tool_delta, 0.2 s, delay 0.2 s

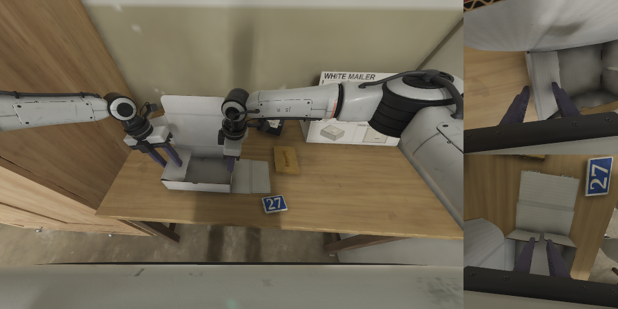R -5 480 324, -6 100 2, -7 2 -100, 28. L -229 490 332, 21 98 -1, 98 -21 -6, 53. Base. Head 0 53. Camera 558, 0 79 61, 100 0 0

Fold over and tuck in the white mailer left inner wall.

R505502520498501501503 L501498518513499500483 B500500500
